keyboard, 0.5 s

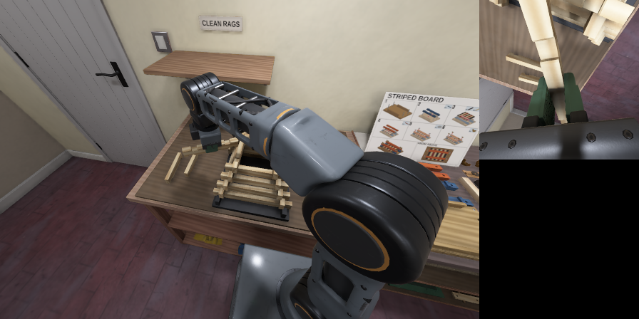R -91 346 372, -6 98 18, 29 19 -94, 15. Base. Camera 1398, 0 74 67, 100 0 0

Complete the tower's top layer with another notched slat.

> d106 r35 s21 k6 e17 l1 x15
